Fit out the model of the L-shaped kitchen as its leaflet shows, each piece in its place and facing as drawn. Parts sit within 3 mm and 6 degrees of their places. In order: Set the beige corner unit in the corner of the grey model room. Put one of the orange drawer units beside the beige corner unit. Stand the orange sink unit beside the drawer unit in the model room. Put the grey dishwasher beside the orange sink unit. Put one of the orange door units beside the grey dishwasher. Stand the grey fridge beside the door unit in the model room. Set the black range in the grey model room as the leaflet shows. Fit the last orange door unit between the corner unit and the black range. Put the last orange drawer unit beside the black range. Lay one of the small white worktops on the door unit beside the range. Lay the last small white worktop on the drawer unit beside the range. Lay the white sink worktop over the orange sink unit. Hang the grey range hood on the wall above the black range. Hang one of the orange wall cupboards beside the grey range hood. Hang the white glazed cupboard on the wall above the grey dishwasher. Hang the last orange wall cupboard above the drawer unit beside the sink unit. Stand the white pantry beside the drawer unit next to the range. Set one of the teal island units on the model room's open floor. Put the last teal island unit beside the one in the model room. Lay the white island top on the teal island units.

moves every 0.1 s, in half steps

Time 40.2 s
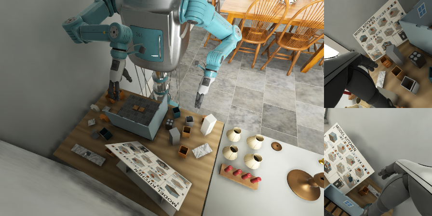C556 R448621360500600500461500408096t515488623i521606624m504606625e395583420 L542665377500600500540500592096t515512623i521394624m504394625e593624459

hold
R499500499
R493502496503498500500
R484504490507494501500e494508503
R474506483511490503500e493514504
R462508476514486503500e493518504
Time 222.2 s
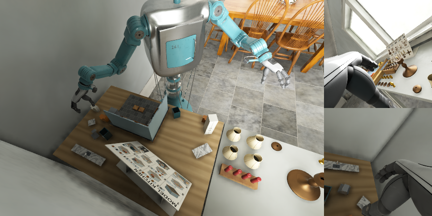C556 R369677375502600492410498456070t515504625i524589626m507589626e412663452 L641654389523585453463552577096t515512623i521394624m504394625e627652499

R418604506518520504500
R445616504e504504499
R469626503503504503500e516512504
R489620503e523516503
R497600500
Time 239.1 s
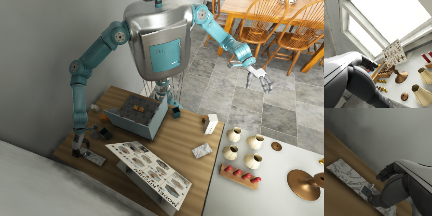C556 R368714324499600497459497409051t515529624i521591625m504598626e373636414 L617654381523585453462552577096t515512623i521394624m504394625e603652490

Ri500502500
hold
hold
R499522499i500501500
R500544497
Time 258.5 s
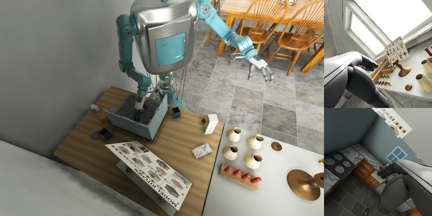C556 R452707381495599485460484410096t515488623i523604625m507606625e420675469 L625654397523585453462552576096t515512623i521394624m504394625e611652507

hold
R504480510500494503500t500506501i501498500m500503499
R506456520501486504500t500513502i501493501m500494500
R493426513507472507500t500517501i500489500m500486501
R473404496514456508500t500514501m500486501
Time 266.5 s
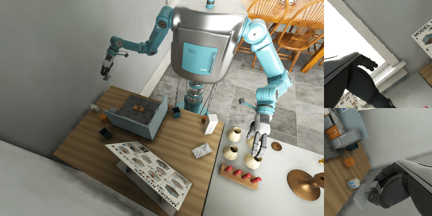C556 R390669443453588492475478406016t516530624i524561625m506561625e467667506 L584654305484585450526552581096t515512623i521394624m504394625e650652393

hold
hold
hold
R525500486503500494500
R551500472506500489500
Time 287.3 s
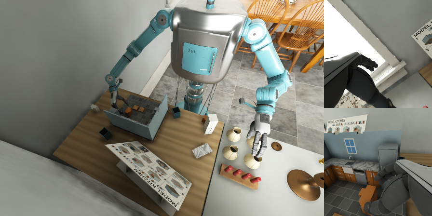C556 R420708395563571468457498410056t515511624i524582626m507582625e440652484 L585654305484585450526552581096t515512623i521394624m504394625e650653394

R511482531492508503500t500494500i499507500m500507500e502490564
R509484534486514506500e510494569
R499492524482520507500i500504500e523508557
R490508496483518506500e527526515
R486520472487514504500e523532477
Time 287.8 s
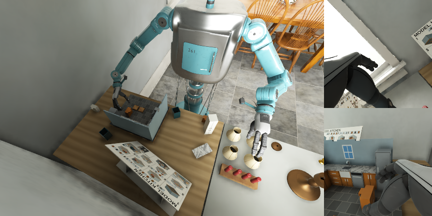C556 R420706398554568451446484418068t515505624i524588626m507589625e444653497 L585654305484585450526552581096t515512623i521394624m504394625e650652394

R490516473493508504500
R497506489
hold
hold
R511524494500498500500t500504500i500498500m500497500
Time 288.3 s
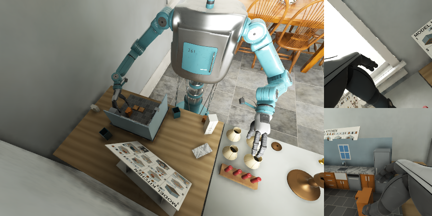C556 R419708396552568448444481419068t515505624i524588626m507589625e446656494 L585654305484585450526552581096t515512623i521394624m504394625e650652394

R523544491t500507500i500496500m500495500
R525546491
R518534493t500505500i500496500m500495500
R510518496t500504500i500496500m500495500
R503506497t500504500i500496500m500495500
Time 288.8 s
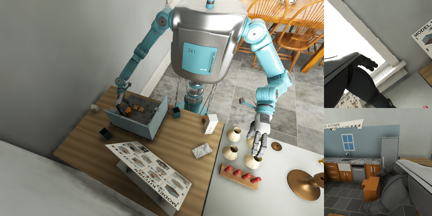C556 R424717394552568449445481419053t515513624i523582626m507581625e450661489 L585654305484585450526552581096t515512623i521394624m504394625e650652394

Rt500504500i500495500m500495500
Rt500504500i500495500m500495500
Ri500495500m500495500
Rt500499500i500495500m500500499
Rt500503500i500499500m500498500
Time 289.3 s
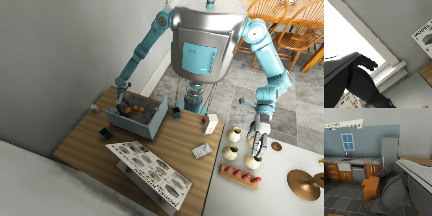C556 R424717393552568449445481419048t515514624i524577626m507577625e450661489 L585654305484585450526552581096t515512623i521394624m504394625e650652394

Rt500509499i500497499m500496499
Rt501514498i500496499m500494499
Rt501514498i500494499m499494498
R500496500t501514498i499493499m499493498
R500472500
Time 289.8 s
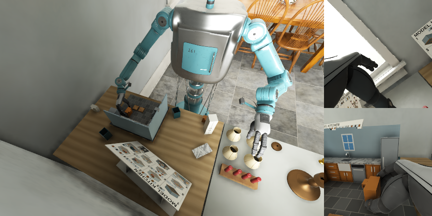C556 R424716394552568449445482419045t516517624i524576625m506576625e450661489 L585654305484585450526552581096t515512623i521394624m504394625e650652394

R500444500501498499500
R500412500503498497500m500493499
R506392500506500497500e442422550
R535392496506500497500e435404548
R566408493506498497500
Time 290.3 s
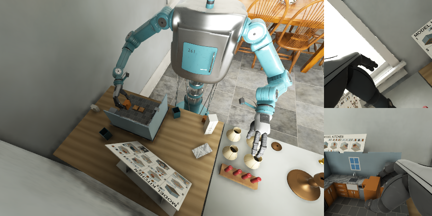C556 R428692393554570452445486418045t516517624i523576625m506576625e438645501 L585654305484585450526552581096t515512623i521394624m504394625e650652394

R575442493506498494500
R564466493504500496500
R557478494503500497500
R555480496503498497500e493484499
R575480493504498496500e520538511
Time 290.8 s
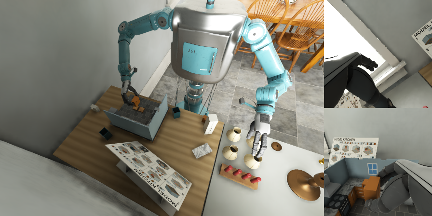C556 R446684392556570456446490416045t516517624i523576625m506576625e430629501 L585654305484585450526552581096t515512623i521394624m504394625e650653394

R600478490507500496500e542578514
R615476490507500496500
R620478490507500496500t500514498
R612486490506500497500
R592496490504500499500
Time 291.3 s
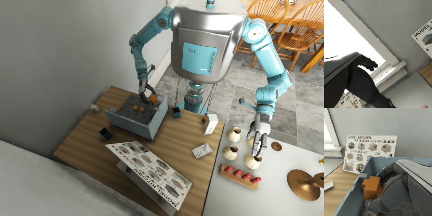C556 R475679389558571460446497416045t515517624i523576625m506576625e443651501 L585654305484585450526552581096t515512623i521394624m504394625e650652394

R562504494
R528504497
hold
R500500500
hold
R503502497
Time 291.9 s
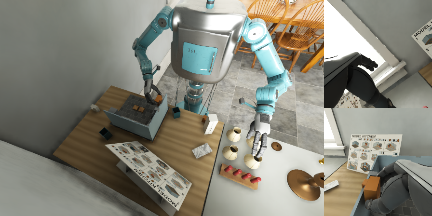C556 R481679389558571461446498416045t515517624i523576625m506576625e448656498 L585654305484585450526552581096t515512623i521394624m504394625e650652394

R504506490503498500500
R507508484504498501500
R506508486
R504510490
R501514496
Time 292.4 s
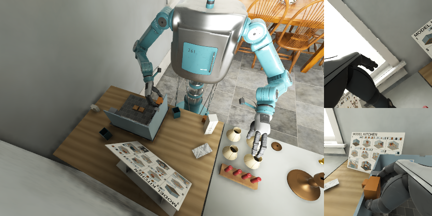C556 R483681386558572463447499415045t515517624i523576625m506576625e449659495 L585654305484585450526552581096t515512623i521394624m504394625e650652394

R500516500
R500516500
hold
R499504496
R497502494499500501500
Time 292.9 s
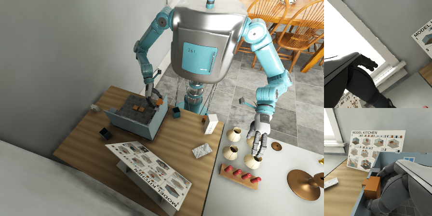C556 R482684385558572462447499415045t515516624i523576625m506576625e450659495 L585654305484585450526552581096t515512623i521394624m504394625e650652394

R497502494
R499502496490500504500
R499506496480500509500
R499508499479500510500
R501506501486500506500
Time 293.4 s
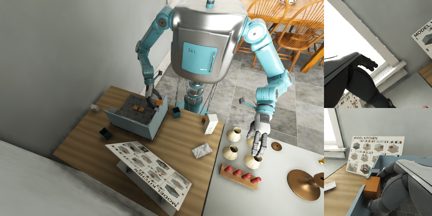C556 R482685384554570454447487416045t514516624i523575625m506576625e453661498 L585654305484585450526552581096t515512623i521394624m504394625e650652394

R501504501493500501500
hold
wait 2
R500502500t500511499i500496500m500495499
R500500500t500504500i500499500m500498500
Rt500499500i500501500m500501500
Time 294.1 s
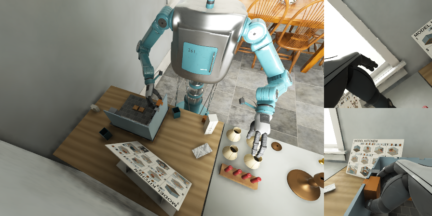C556 R482685384554569452447484417046t515516625i523577625m506576626e454661499 L585654305484585450526552581096t515512623i521394624m504394625e650652394

R496496501t500499500i500501500m500501500
R482482510t500498500i500502500m500502500
R463470520499504501500t500498500i500502500m500502500
R434478541500518500500t500496500i500504500m500505500
R407496560500532500500t500497500
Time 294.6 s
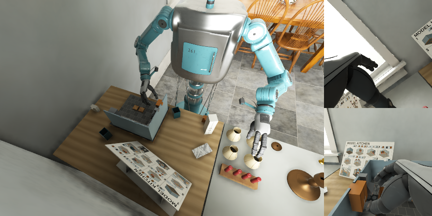C556 R471681391549569448440484422054t515512625i523580625m506581626e450656505 L585654305484585450526552581096t515512623i521394624m504394625e650652394

R394510570500540500500
R391516572499546501500
R391520572499552501500
R391524572500554500500
R391526572500554500500e582524531
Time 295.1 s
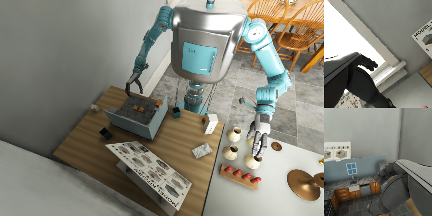C556 R441685409523569431413483455056t515511625i523582625m506582626e466656524 L585654305484585450526552581096t515512623i521394624m504394625e650652394

R391526572501556501500e581530512
R393526571501556501500e578536496
R393528571500554500500e568538480
R393530571500552500500e554538469
R396532568501550501500e541538459
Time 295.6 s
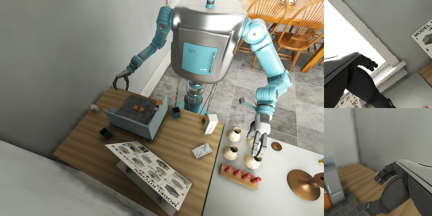C556 R414691426491569428402483496056t515511625i523582625m506582626e483664523 L585654305484585450526552581096t515512623i521394624m504394625e650653394

R405542561501544501500e531538449
R421550548500538500500e524534445
R455536528500524500500
R486516509
hold
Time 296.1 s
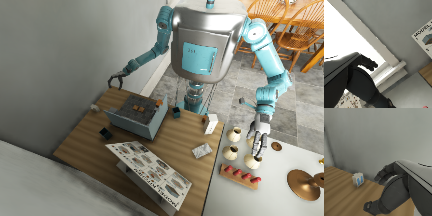C556 R397700437473569433404482521056t515511625i523582625m506582626e488670513 L585654305484585450526552581096t515512623i521394624m504394625e650652394

hold
hold
R500500500
B500500505
B500500518
B501500535
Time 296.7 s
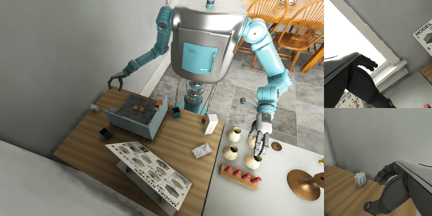C556 R398700433474569432403482519056t515511625i523582625m506582626e487670511 L588654306485585450524552582096t515512623i521394624m504394625e652652396

B502500550
B502500557
B501500556
B501500548
B501500534
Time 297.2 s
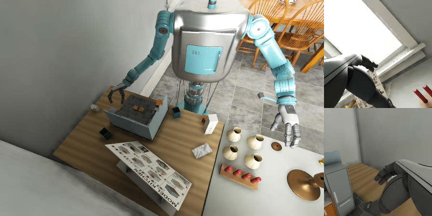C556 R408700401488569429402482500056t515511625i523582625m506582626e479670495 L620654315495585448508552585096t515512623i521394624m504394625e664652416

B501500516
hold
hold
hold
hold
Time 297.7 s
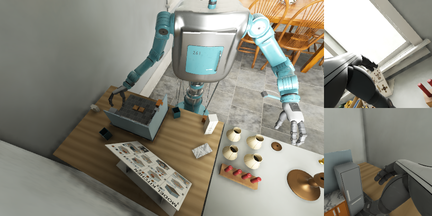C556 R409700397490569428402482497056t515511625i523582625m506582626e478670493 L624654316497585448505552585096t515512623i521394624m504394625e665652418

hold
R479494507500506500500t500496500i500505500m500504500
R455488517500512500500t500494500i500507500m500506500
R431494524500520500500m500506500
R414502530500528500500
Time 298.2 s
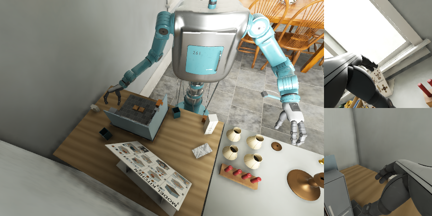C556 R398699401482569430402483508067t515506625i523588625m506588626e476670491 L624654316497585448505552585096t515512623i521394624m504394625e665652418

R405506533500534500500e491514452
R407508534500538500500e493516442
R408510533500538503500e490514434
R408514533500538503500e486510427
R407518531501538501500e476504422
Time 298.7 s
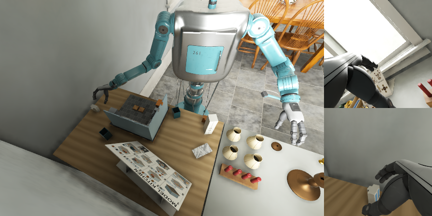C556 R372702410460568439410482540069t515505625i523588625m506589626e473674476 L624654316497585448505552585096t515512623i521394624m504394625e665652418

R410526529500536500500
R435546514500530500500
R465560499501520501500
R489544492501510501500
R500518494
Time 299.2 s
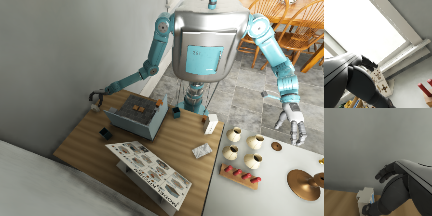C556 R360712412449568448419482556069t515505625i523588625m506589626e468673457 L624654316497585448505552585096t515512623i521394624m504394625e665652418

hold
hold
hold
hold
R493522490500502500500t500504500i500495500m500495500
R486544480
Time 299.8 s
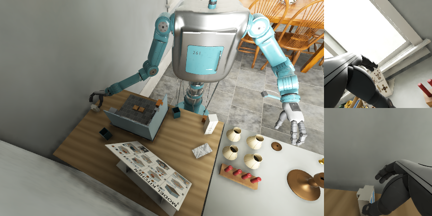C556 R359715411448568449420482557065t515507625i523586625m506587626e468672454 L624654316497585448505552585096t515512623i521394624m504394625e665652418

R487546476t500504500i500495500m500495500
R493534482t500504500i500495500m500495500
R497518492t500504500i500495500m500495500
R500506497t500504500i500495500m500495500
Rt500504500i500495500m500495500
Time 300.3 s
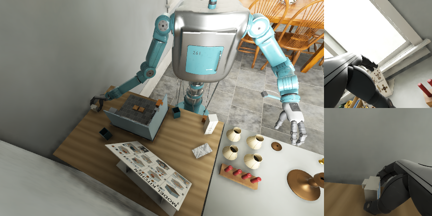C556 R358722408448568449420482557051t515513625i523579625m506579626e464669447 L624654316497585448505552585096t515512623i521394624m504394625e665652418

Rt500504500i500495500m500494500
Rt500504500i500495500m500494500
Rt500500499i501500500m500499500
Rt500505499i500499500m500498499
Rt500511498i500497499m500496498
Rt501514499i499494499m500494498
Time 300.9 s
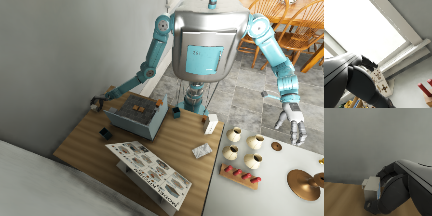C556 R358722408448568449420482557047t515514624i524576625m506575625e464669447 L624654316497585448505552585096t515512623i521394624m504394625e665652418

hold
Rt501514498i499493499m500493498
hold
R500494500
R499470501
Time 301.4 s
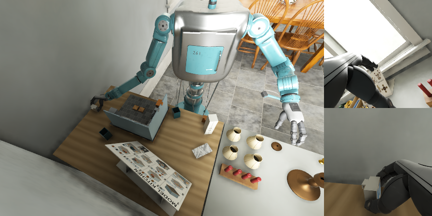C556 R358721408448568449420482557045t516515624i523575625m507575625e464669447 L624654316497585448505552585096t515512623i521394624m504394625e665652418

R499440501
R500406500e510512538
R508386494497498497500
R532384479497498494500
R558392464497498494500
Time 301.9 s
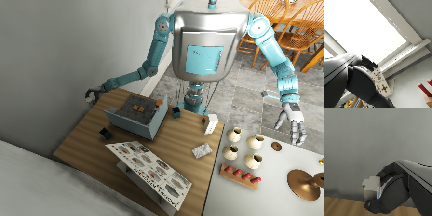C556 R360697407450569448419484557045t516515624i523575625m507575625e468672454 L624654316497585448505552585096t515512623i521394624m504394625e665652418

R580408453496498496500e534512497
R592422447496498496500e525510506
R600438445497498494500e517506508
R604448440497498494500e510504507
R609460436494500494500e503502503
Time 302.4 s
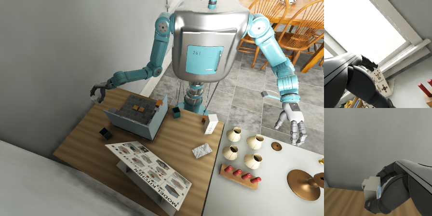C556 R385677392454570445417490555045t516515624i523575625m507575625e474675455 L624654316497585448505552585096t515512623i521394624m504394625e665652418

R612470436494500494500e500500497
R613484435497498494500e508500486
R613496435497498494500e510500479
R614508433497500494500e504498476
R610516435496500496500e511498472
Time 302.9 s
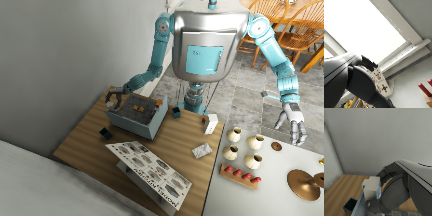C556 R416674375459571442416496555045t516515624i523575625m507575625e476675451 L624654316497585448505552585096t515512623i521394624m504394625e665652418

R593526443497500497500e508496475
R575530456497498497500e513498479
R541520476e511500489
hold
hold
